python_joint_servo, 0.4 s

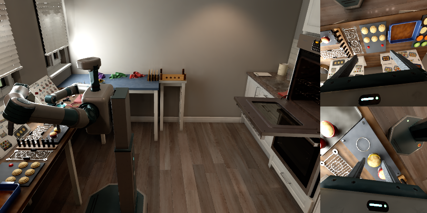R joints 72 48 -78 125 79 -95 31, 487 -220 76, 0 0 -100, -70 72 0, 64. L joints 146 55 -120 132 -74 77 -110, 479 272 356, 33 -1 -94, 1 100 -1, 126. Torso joints 746. Base. Camera -367 1487 1057, -1 -91 -42, -100 1 1
right.servo_j([1.254, 0.840, -1.368, 2.184, 1.375, -1.659, 0.543])
right.gripper.move(0.064)
left.servo_j([2.546, 0.957, -2.096, 2.309, -1.293, 1.345, -1.921])
left.gripper.move(0.126)
torso.move(0.746)
base.move(0.000, 0.000, 0.000)

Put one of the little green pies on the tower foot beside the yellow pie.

right.servo_j([1.263, 1.040, -1.322, 2.194, 1.431, -1.643, 0.359])
right.gripper.move(0.068)
base.move(0.000, 0.000, 0.001)
